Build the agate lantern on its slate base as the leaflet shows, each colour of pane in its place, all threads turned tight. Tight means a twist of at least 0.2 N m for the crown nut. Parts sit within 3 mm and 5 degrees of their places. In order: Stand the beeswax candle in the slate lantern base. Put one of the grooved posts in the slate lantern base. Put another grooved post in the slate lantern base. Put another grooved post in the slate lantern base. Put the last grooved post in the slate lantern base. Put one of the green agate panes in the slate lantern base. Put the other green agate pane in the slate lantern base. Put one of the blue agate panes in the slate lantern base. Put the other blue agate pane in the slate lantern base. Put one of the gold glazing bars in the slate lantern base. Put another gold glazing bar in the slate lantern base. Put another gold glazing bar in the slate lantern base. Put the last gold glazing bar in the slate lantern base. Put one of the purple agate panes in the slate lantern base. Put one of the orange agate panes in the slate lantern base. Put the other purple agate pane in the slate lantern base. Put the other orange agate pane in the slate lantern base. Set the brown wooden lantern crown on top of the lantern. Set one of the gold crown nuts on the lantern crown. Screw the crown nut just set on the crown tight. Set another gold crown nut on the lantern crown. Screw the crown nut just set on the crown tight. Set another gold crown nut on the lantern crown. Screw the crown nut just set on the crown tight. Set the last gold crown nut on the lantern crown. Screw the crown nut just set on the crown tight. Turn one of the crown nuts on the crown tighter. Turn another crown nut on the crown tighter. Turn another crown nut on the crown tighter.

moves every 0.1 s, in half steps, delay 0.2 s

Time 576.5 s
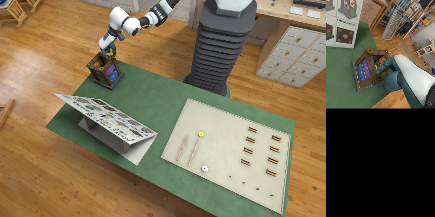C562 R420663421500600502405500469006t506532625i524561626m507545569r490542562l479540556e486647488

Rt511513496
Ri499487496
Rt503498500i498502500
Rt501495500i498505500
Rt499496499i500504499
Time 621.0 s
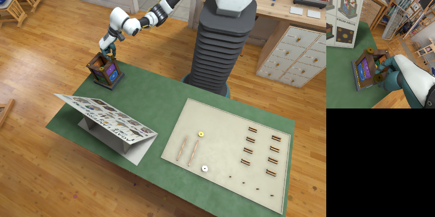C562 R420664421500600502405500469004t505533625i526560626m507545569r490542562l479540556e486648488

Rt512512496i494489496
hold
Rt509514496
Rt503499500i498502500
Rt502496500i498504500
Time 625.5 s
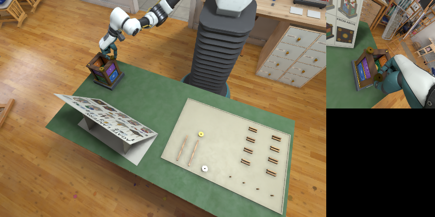C562 R420664421500600502405500469010t517530625i515564626m507545569r490542562l479540556e486648488

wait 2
Rt499499500i500501500
Ri501500500
Rt500500499i500499500
Rt499500500i500500499m500499503r500499501l500500501
Rm499499504r500500502l500499503
Ri500501500m499499504r500500502
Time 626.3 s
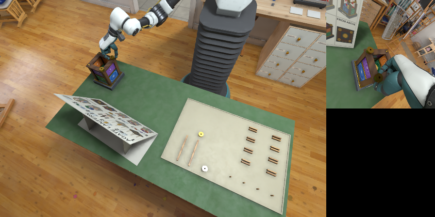C562 R420664421500600502405500469016t516525625i515568626m507545569r490542562l479540556e486648488

Rt499506500i500496501r500499503
Ri500496500
Rt500506500i500494500m500500501
Rt500501500i500495500
Rt501505498i501494498
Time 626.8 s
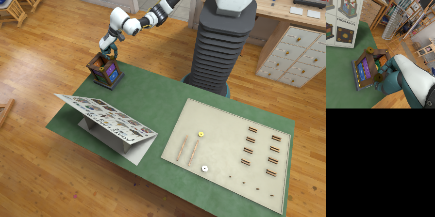C562 R420664421500600502405500469012t515528625i515566626m506544574r490540565l479539559e486648488

Rt501510497i502490497m500500497r500500498l500500498
Rt501514496i502487496r500500497l501500497
hold
Rm500500497r500500497l501501497
Rm500500497r500500497
R502496501m500500497l500500498
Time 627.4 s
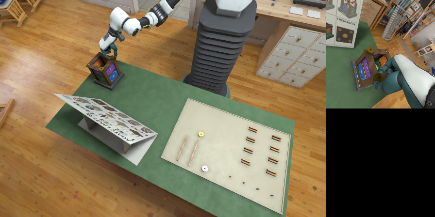C562 R420664421500600502405500469009t515530624i515564626m506544571r490540563l479539557e486648488

Rm500500497r500500497l500500498
hold
Rt501512497m500500497r500501497l500501498
hold
Rm500500497l500501498
Rr500501499
hold
Rm500501499r499501499
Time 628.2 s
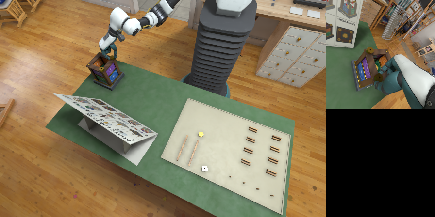C562 R420664421500600502405500469010t515529625i515564626m506544564r490541557l478541552e486648488

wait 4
Rt501506498i501494498m500500501r500500501l500500501
Rt500496500i500504500m500500502r500499502l500499502
Rt498495500i501505500m500500503r500499503
Rt493497500i506503500m500500503l501499502
Rt488502500i512498500r500500502
Rt485506500i514494500m500500502l501500502
Rt490508500i510492500r500500502
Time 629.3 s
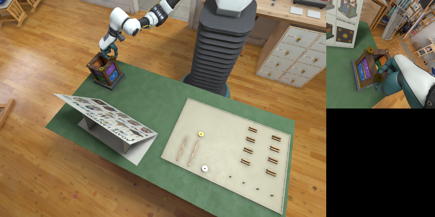C562 R420664421500600502405500469016t513525625i517568625m506545566r490541559l478540553e486648488

Rt498510500i502491499m500500502
Rt507512499i496489497
Rt510513499i493487497l500500501
Rt511508499i494491497r500500501
Rt511507499
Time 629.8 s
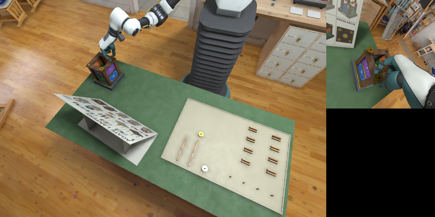C562 R420664421500600502405500469002t501535625i530559625m506545569r490541561l479540555e486648488

Ri494491496m500500501
Rt511508498i494491496
Rt512509497i494491496
Rt512510497i494491496
Rt512511496i494490496
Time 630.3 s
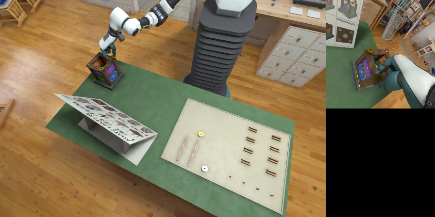C562 R420664421500600502405500469005t504533625i525560626m506545569r490541562l478540556e486648488

Rt511512496
hold
Rt503499500i498501500
Rt501496500i498505500
Rt500496500i499505500
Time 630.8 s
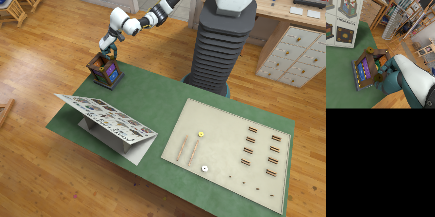C562 R420664421500600502405500469010t514529625i516563625m506545570r490541562l478540556e486648488

Rt496497500i504503500
Rt490501500i510499500
Rt486505500i514495500
Rt487508500i512493500
Rt495509500i505492500
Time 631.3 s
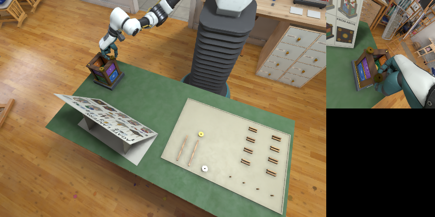C562 R420664421500600502405500469016t511525625i520568626m506545570r490541562l478540556e486648488

Rt504511499i498490498
Rt510513499i493487497
Rt511508499i494490497
hold
Rt511507499i495492497
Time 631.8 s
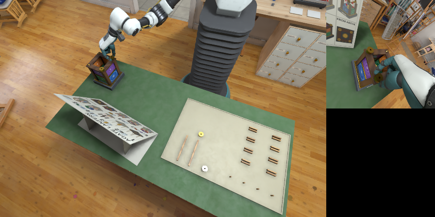C562 R420664421500600502405501469001t502536625i529558625m506545570r490541562l478540556e486648488

Rt511507498i494492496
Rt512508498i494492496
Rt512509497i494491496
Rt512511497i495490496
Rt511512496i495489496
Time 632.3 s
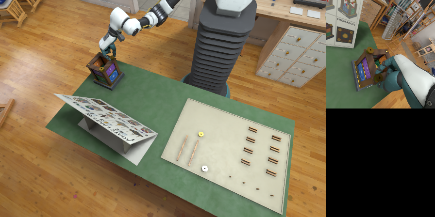C562 R420664421500600502405500469006t505532625i524561626m506545570r490541562l478540556e486648488

Rt510513496i496488496
Rt504499500i496501500
Rt503497500i498503500
Rt501495500i499505500
Rt498497500i502504500
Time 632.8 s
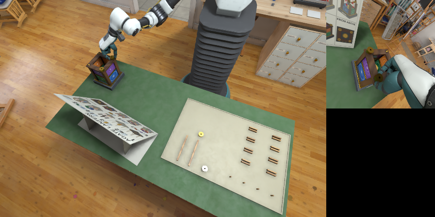C562 R420664421500600502405500469010t514529625i516564626m506545570r490541562l478540556e486648488

Rt492499500i508501500
Rt487504500i513497500
Rt486507500i513493500
Rt492508499i508492499
Rt500510499i500491498
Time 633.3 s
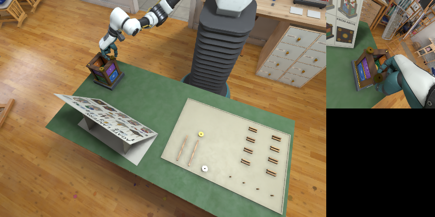C562 R420664421500600502405500469015t508526625i523567626m506545570r490541562l478540556e486648488

Rt508512498i495488497
Rt510512499i493488497
Rt511507500i495491498
Ri495492497
Rt511507499i495492497
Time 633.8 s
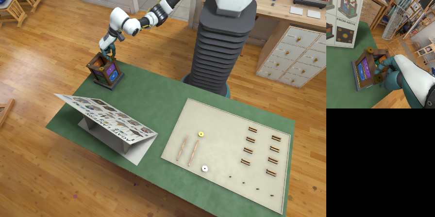C562 R420664421500600502405500469001t502536624i528558625m506545570r490541562l478540556e486648488

Rt511508498i494492496
Rt512508497i494491496
Rt513509497i494491496
Rt513511496i495490496
Ri496489496
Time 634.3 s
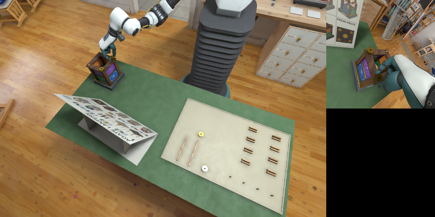C562 R420664421500600502405500469005t505532625i523561626m506545570r490541562l478540556e486648488

Rt510513496i497489496
Rt505498500i497502500
Rt503495500i498505500
Rt501495500i500505500
Rt495497500i505503500
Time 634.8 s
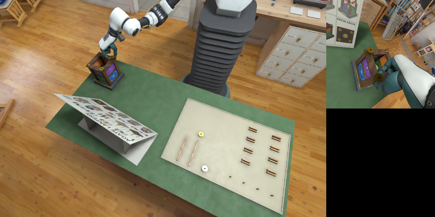C562 R420664421500600502405500469010t513529625i516564625m506545570r490541562l478540556e486648488

Rt489502500i511499500
Rt486506500i514494500
Rt489508500i511492500
Rt496509500i503491499
Rt505511499i496489498
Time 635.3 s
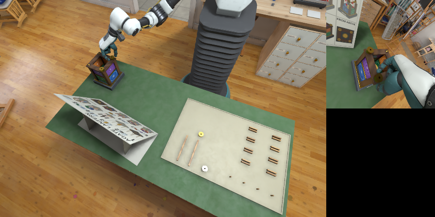C562 R420664421500600502405500469014t504527625i526566626m506545570r490541562l478540556e486648488

Rt510513499i493487497
Rt511508499i494491497
Ri495492497
Rt510507499
Rt511507499i496492497
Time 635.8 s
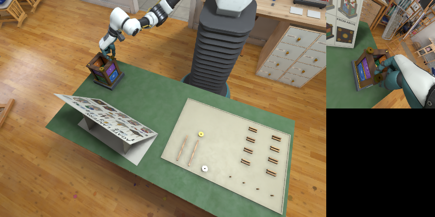C562 R420664421500600502405500469001t502536625i528558626m506545570r490541562l478540556e486648488

Ri496492497
Ri495492497
Rt511508498
hold
hold
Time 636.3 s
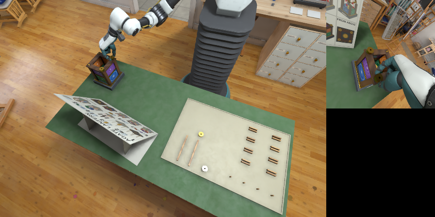C562 R420664421500600502405500468003t503534624i526560626m506545570r490541562l478540556e486648488

R503496503t502498501i499502500
Rt501496501i501504500
Rt500495500i502505499
Rt498497500i503502500
Rt496500500i504500500
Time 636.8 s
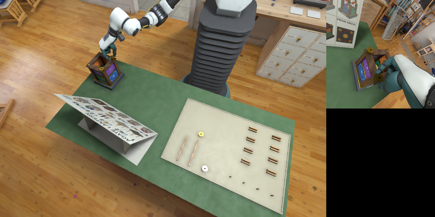C562 R420664421500600502405500468008t505531625i524563626m506545570r490541562l478540556e486648488

Rt495503500i505497500
Rt495504500i505496500
Rt499505500i502495499
Rt505508500i497492499
Rt510512499i493488497
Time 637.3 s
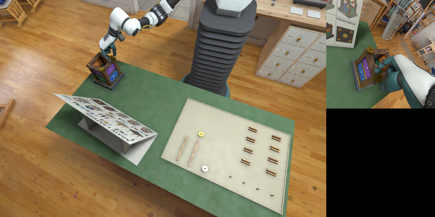C562 R420664421500600502405500469008t499531625i531563626m506545570r490541562l478540556e486648488

Rt510512498i493488496
Rt510507499i495491497
hold
Ri495492497
hold
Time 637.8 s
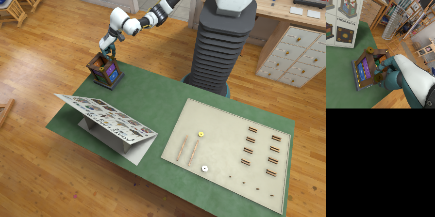C562 R420664421500600502405500469001t503535625i528558625m506545570r490541562l478540556e486648488

hold
hold
Rt510508499
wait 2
Rt505507499i498493497
Rt499500500i501500499
Rt496496500i503504500
Rt499494500i501505500
Rt504493500i496506500
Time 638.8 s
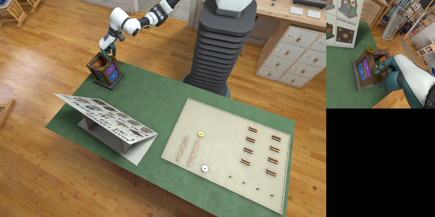C562 R420664421500600502405500469003t502534624i527560625m506545570r490541562l478540556e486648488

Rt510493500i490506500
Rt512495500i488504500
Rt499501500i501499500
Rt502500500i499500500m500499503r500500502l500500501
Rt504499500i497501500m500499504r500499503l501499503
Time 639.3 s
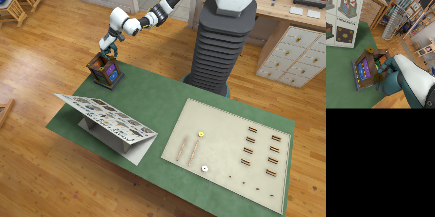C562 R420664421500600502405500469016t511525625i518568625m506545570r490541562l478540556e486648488

Ri494502500m500499504
Rt504495500i496505500r500500502
Rl500500501
Rr500500501
hold
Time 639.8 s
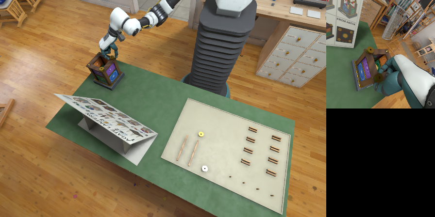C562 R420664421500600502405500469019t515523625i516571626m506544574r490540565l479539559e486648488

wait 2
R504486501
R504470501
R502460501
R502460501
R502470501
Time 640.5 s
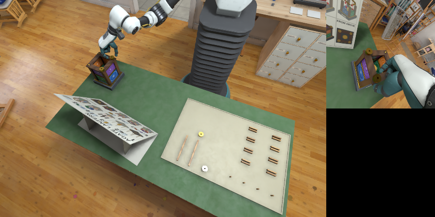C562 R420660421500600502405500469022t515522625i515573626m506544574r490540566l479539559e486647488

hold
R504494501
hold
hold
B500500502
B502499508
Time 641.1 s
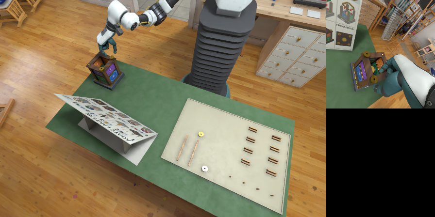C562 R420656421500600502405500469022t515522625i515573626m506544574r490540566l479539559e485645486

B504498517
B506498527
B508498536
B510497544
B511496552
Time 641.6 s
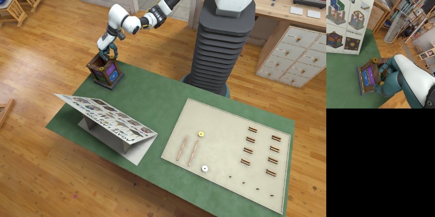C562 R423656409500600502407500463022t515522625i515573626m506544574r490540566l479539559e484645480

B513495559
B514495565
B515495570
B517495574
B518494579
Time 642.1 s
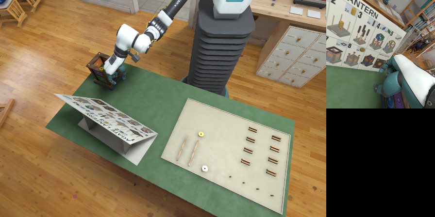C562 R441656368499600502417501444022t515522625i515573626m506544574r490540566l479539559e485645452

B518494580
B518495581
B518495581
B518494581
B517494579
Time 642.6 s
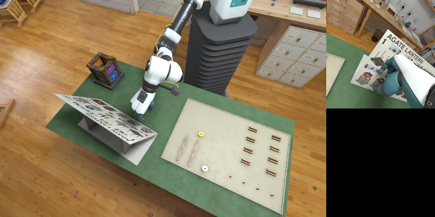C562 R480656320499600502438501422022t515522625i515573626m506544574r490540566l479539559e497645414

B516495575
B516495572
B515495567
B513496560
B512496553
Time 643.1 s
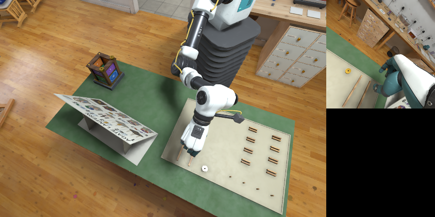C562 R529656287498600501462500407022t515522625i515573626m506544574r490540566l479539559e519645381

B510496546
B508497538
B506498529
B505498520
B502499510
